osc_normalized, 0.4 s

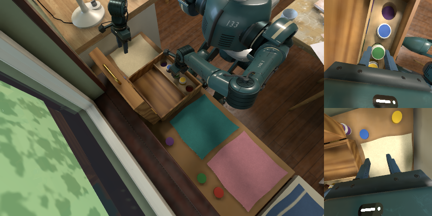R 470 -320 156, 25 0 -97, 2 -100 1, 46. L 322 -54 63, 2 -27 -96, -100 -8 0, 36. Base. Camera 635 324 829, -14 -33 -93, -77 63 -10

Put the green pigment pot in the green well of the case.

[0.000, 0.000, 0.000, 0.000, 0.000, 0.000, 0.16, 0.000, 0.000, -0.043, 0.000, 0.000, 0.000, 0.53, 0.000, 0.000, 0.000]
